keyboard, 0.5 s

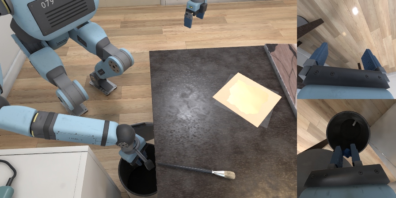R -57 757 268, 24 97 -9, -60 7 -80, 25. L 212 559 898, 0 100 0, 68 0 73, 94. Camera 1276, -2 81 59, 100 3 0

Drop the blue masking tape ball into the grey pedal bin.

R> d10 f43 s2 x4
